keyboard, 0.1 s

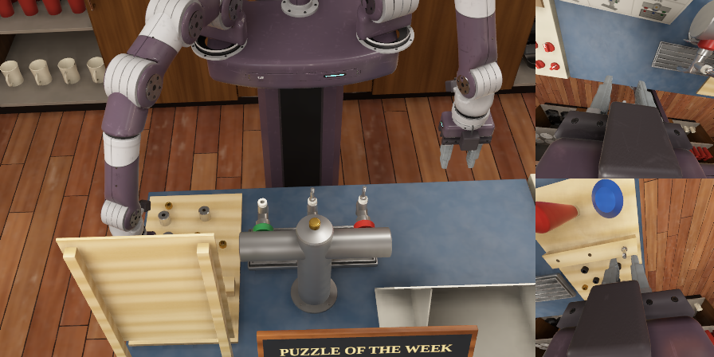R -345 1228 772, 0 100 2, -100 0 0, 24. L 347 1008 883, 0 100 1, -100 0 1, 44. Base. Camera 1326, -4 76 64, 100 5 0

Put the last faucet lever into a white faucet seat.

-
